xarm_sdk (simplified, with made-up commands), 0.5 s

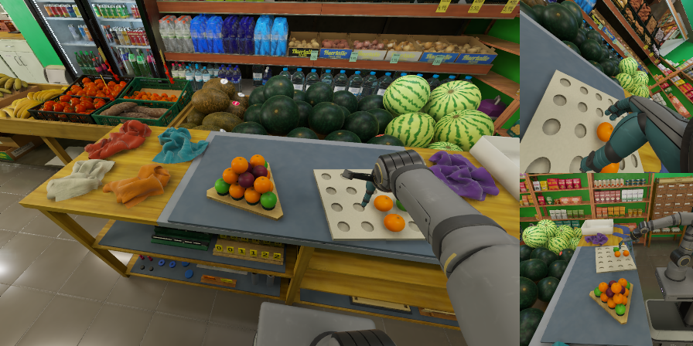R 432 -79 149, 5 -2 -100, 90 -43 5, 74, tips 12 -4 104, 18 82 105, 3 82 105. Base. Camera 21 170 577, 72 10 -69, 14 -99 0
arm.set_servo_cartesian([432.3, -78.7, 148.9, 177.1, -0.2, 64.6])
arm.set_gripper_position(775)
arm.move_thumb(12.2, -3.9, 104.4)
arm.move_index(17.6, 82.2, 105.3)
arm.move_middle(3.0, 82.3, 105.4)
base.move(0.0, 0.0, 0.0)

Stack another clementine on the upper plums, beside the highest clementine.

arm.set_servo_cartesian([414.0, -182.7, 109.0, 177.0, -0.2, 52.5])
arm.set_gripper_position(780)
arm.move_thumb(12.3, -4.3, 104.3)
arm.move_index(17.6, 82.4, 105.3)
arm.move_middle(3.1, 82.0, 105.4)
base.move(-0.1, -0.1, 0.0)
